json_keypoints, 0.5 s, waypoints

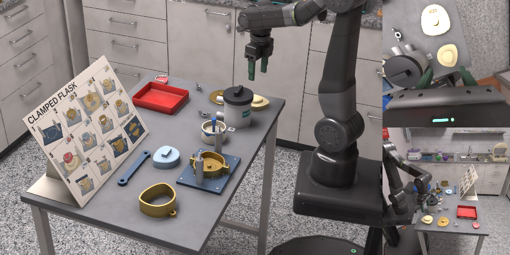R 354 -231 140, 0 0 -100, -43 -90 0, 66. Camera 141 1516 1063, 21 -81 -55, -97 -25 -1
{"arm": {"points": [354.0, -231.9, 259.7, 372.2, -192.7, 139.8, 335.6, -270.2, 139.6]}}

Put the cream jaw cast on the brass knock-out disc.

{"arm": {"points": [358.0, -237.7, 155.0, 378.7, -200.3, 34.9, 336.7, -275.0, 35.0]}}
